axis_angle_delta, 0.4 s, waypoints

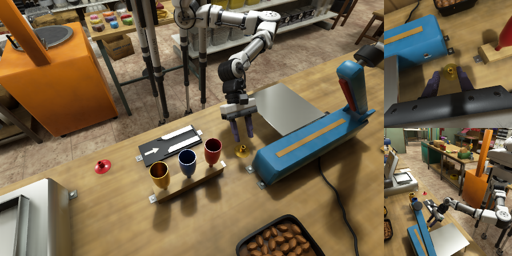R 836 -92 66, 65 -9 -76, -14 -99 0, 41. Base. Camera 1094 -413 572, -57 28 -77, 46 89 -3

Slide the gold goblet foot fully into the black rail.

position: 1.7 -0.7 -2.8; rotation: -0.04 -0.96 -0.26 0.1; gripper: 3.4
base: 0.0 0.0 0.0
